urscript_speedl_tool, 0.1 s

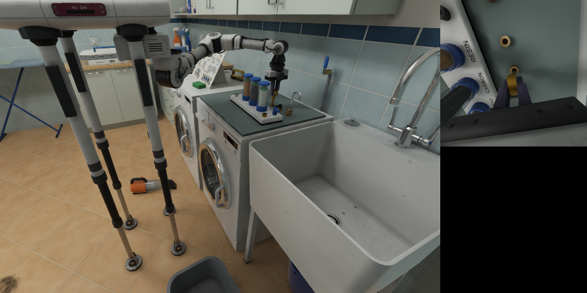R 290 367 1125, -1 100 0, 93 1 36, 15. Base. Camera 1307, 0 53 85, 100 1 0

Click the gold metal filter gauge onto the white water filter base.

speedl(in_tool([-0.078, -0.042, -0.052, 0.00, 0.00, 1.04]), a=5)
rq_move(255)
set_base([0.000, 0.000, 0.00])
